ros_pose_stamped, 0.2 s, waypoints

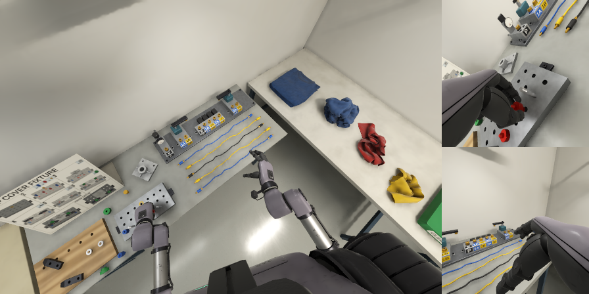R 342 -196 1090, 57 32 -75, 75 -57 33, 96, tips 15 -12 123, 26 105 124, 5 106 125, -16 106 122, -40 102 103. L 289 342 911, -2 20 -98, -100 -8 0, 17, tips 15 -29 124, 22 -60 126, 5 -62 125, -12 -43 55, -28 -40 51. Base. Camera 213 -17 1765, 35 -11 -93, -30 -95 0
right_pose: {position: {x: 0.3416, y: -0.1964, z: 1.0903}, orientation: {x: 0.815, y: 0.462, z: 0.351, w: 0.002}}
right_gripper: {position: 0.0960}
right_thumb: {thumb_x: 0.0150, thumb_y: -0.0121, thumb_z: 0.1231}
right_index: {index_x: 0.0259, index_y: 0.1054, index_z: 0.1244}
right_middle: {middle_x: 0.0050, middle_y: 0.1063, middle_z: 0.1253}
right_ring: {ring_x: -0.0161, ring_y: 0.1062, ring_z: 0.1217}
right_little: {little_x: -0.0397, little_y: 0.1020, little_z: 0.1032}
left_pose: {position: {x: 0.2885, y: 0.3425, z: 0.9105}, orientation: {x: -0.731, y: 0.675, z: 0.075, w: 0.067}}
left_gripper: {position: 0.0167}
left_thumb: {thumb_x: 0.0147, thumb_y: -0.0295, thumb_z: 0.1244}
left_index: {index_x: 0.0216, index_y: -0.0603, index_z: 0.1255}
left_middle: {middle_x: 0.0050, middle_y: -0.0621, middle_z: 0.1251}
left_ring: {ring_x: -0.0118, ring_y: -0.0427, ring_z: 0.0554}
left_little: {little_x: -0.0278, little_y: -0.0402, little_z: 0.0505}
base: {forward: 0.0000, left: 0.0000, turn_left: 0.000}

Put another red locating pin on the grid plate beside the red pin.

right_pose: {position: {x: 0.3416, y: -0.1965, z: 1.0904}, orientation: {x: 0.815, y: 0.462, z: 0.351, w: 0.002}}
left_pose: {position: {x: 0.2891, y: 0.3420, z: 0.9044}, orientation: {x: -0.731, y: 0.674, z: 0.075, w: 0.067}}
left_gripper: {position: 0.0014}
left_thumb: {thumb_x: 0.0158, thumb_y: -0.0409, thumb_z: 0.1214}
left_index: {index_x: 0.0216, index_y: -0.0532, index_z: 0.1234}
left_middle: {middle_x: 0.0050, middle_y: -0.0561, middle_z: 0.1229}
left_ring: {ring_x: -0.0116, ring_y: -0.0426, ring_z: 0.0556}
left_little: {little_x: -0.0275, little_y: -0.0401, little_z: 0.0507}
